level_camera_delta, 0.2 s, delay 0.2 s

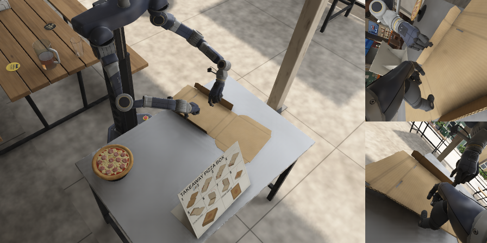R 102 1486 1222, 3 100 4, 63 -5 77, 20, tips 17 22 106, 17 72 108, 6 43 74, -10 40 66, -21 39 59. L 265 1452 1299, 26 94 -23, 65 0 76, 40, tips 15 -9 115, 15 -85 116, 6 -44 74, -10 -40 66, -21 -39 60. Base. Camera 2389, 3 79 62, 100 -4 0

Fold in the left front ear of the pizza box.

R472479575491501507509t499494501i499506499m500500500r500500500l500500500 L499544501501499499501t500500500i500500500m500500500r500500500l500500500
